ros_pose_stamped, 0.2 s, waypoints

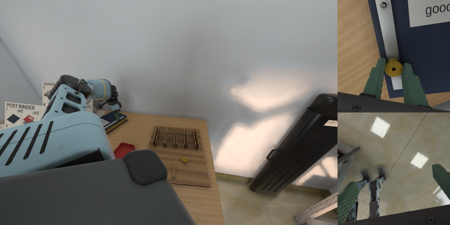R 471 -372 308, 0 0 -100, 0 -100 0, 110. L 227 836 61, 1 0 -100, -6 100 0, 25. Base. Head 56 33. Camera 162 74 536, 47 70 -54, 83 -56 0
right_pose: {position: {x: 0.4711, y: -0.3722, z: 0.3078}, orientation: {x: 1.000, y: 0.000, z: 0.000, w: 0.000}}
right_gripper: {position: 0.1100}
left_pose: {position: {x: 0.2267, y: 0.8364, z: 0.0613}, orientation: {x: -0.030, y: 1.000, z: 0.001, w: 0.003}}
left_gripper: {position: 0.0250}
base: {forward: 0.0000, left: 0.0000, turn_left: 0.000}
head: {pan: 0.977, tilt: 0.571}

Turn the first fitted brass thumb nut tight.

right_pose: {position: {x: 0.4707, y: -0.3725, z: 0.3074}, orientation: {x: 1.000, y: 0.000, z: 0.000, w: 0.000}}
left_pose: {position: {x: 0.2269, y: 0.8367, z: 0.0616}, orientation: {x: 0.384, y: 0.923, z: 0.005, w: 0.001}}
left_gripper: {position: 0.0004}
base: {forward: -0.0004, left: 0.0002, turn_left: 0.001}
